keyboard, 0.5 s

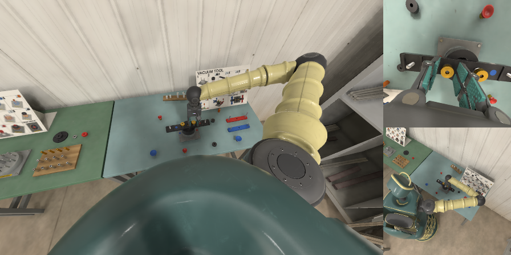R 13 679 493, 0 100 0, -100 0 -5, 41. Base. Head -33 57. Camera 802, 0 84 55, 100 0 0

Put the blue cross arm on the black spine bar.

> r14 x1
